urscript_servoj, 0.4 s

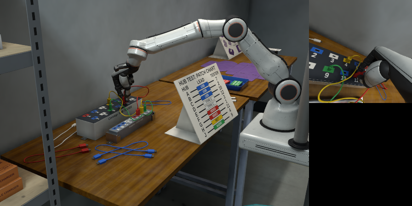R joints -30 37 72 -56 64 48, 743 278 990, -3 -10 -99, 95 -32 0, 0, tips 13 54 175, 25 77 178, 9 64 89, -15 61 79, -31 59 72. Torso joints 504. Base. Camera -224 1517 1560, 50 -79 -36, -84 -54 1
servoj([-0.5290, 0.6495, 1.2595, -0.9820, 1.1236, 0.8389])
rq_move(255)
set_thumb([0.013, 0.054, 0.175])
set_index([0.025, 0.077, 0.178])
set_middle([0.009, 0.064, 0.089])
set_ring([-0.015, 0.061, 0.079])
set_little([-0.031, 0.059, 0.072])
set_torso([0.504])
set_base([0.000, 0.000, 0.0000])

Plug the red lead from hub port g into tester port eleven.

servoj([-0.5304, 0.6545, 1.2746, -0.9879, 1.1187, 0.8487])
set_thumb([0.023, 0.078, 0.167])
set_index([0.028, 0.051, 0.167])
set_ring([-0.015, 0.062, 0.079])
set_little([-0.030, 0.059, 0.072])
set_base([0.000, 0.000, -0.0003])
